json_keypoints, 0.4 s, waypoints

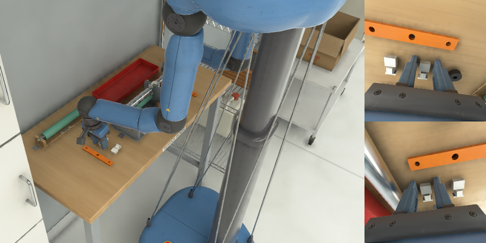R 383 -229 835, 0 21 -98, -100 0 0, 34. L 393 226 835, 0 -21 -98, 100 0 0, 34. Base. Camera -388 1014 1992, 35 -64 -68, -83 -55 9
{"right": {"points": [382.4, -254.1, 952.2, 409.6, -228.6, 835.0, 355.9, -228.6, 834.9]}, "left": {"points": [392.7, 250.7, 952.9, 419.7, 225.8, 835.5, 366.0, 225.7, 835.5]}, "base": [0.0, 0.0, 0.000]}

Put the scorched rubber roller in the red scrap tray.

{"right": {"points": [379.1, -239.1, 1019.4, 411.5, -215.0, 901.9, 346.8, -215.0, 901.9]}, "left": {"points": [397.2, 253.3, 986.6, 429.8, 228.4, 869.3, 365.0, 228.4, 869.2]}}
